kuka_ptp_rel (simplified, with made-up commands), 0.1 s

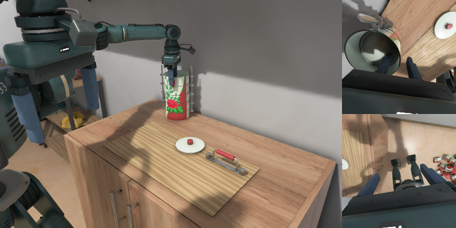R joints 130 12 -91 89 -50 98 -100, 352 17 383, 0 0 -100, 0 -100 0, 110. L joints 38 111 -52 63 109 -87 -34, 211 741 205, -1 1 -100, 14 -99 -1, 42. Torso joints 364. Base. Camera 656 -242 553, -38 82 -43, 91 41 -3

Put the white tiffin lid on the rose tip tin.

L: PTP_REL {A1 -0.12, A2 0.07, A3 0.46, A4 -0.11, A5 -0.09, A6 -0.36, A7 -0.02}
